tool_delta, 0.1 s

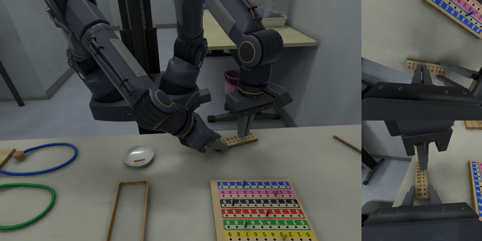R 94 391 428, 72 65 23, 31 0 -95, 34. L 159 366 440, 0 100 1, -93 0 -38, 3. Camera 409, -2 59 80, 100 3 0

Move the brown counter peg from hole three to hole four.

R493499505500498500466 L501500492500500500497
